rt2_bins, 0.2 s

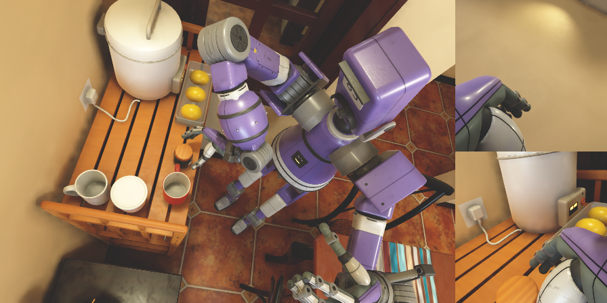R 361 -212 85, 62 -22 -75, -34 -94 0, 87, tips 15 -4 124, 21 97 126, 4 98 125, -12 98 122. L 402 145 442, 15 -98 11, -88 -18 -43, 96, tips 15 12 123, 21 -106 124, 4 -106 125, -13 -107 122. Camera 609 24 870, -39 -20 -90, -78 59 21

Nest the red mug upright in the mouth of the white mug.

0 137 124 114 128 128 128 26 128 128 128 128 128 128 128 128 128 128 128 128 128 128 128 128 128 128 0 128 128 128 128 128 128 128 128 128 128 128 128
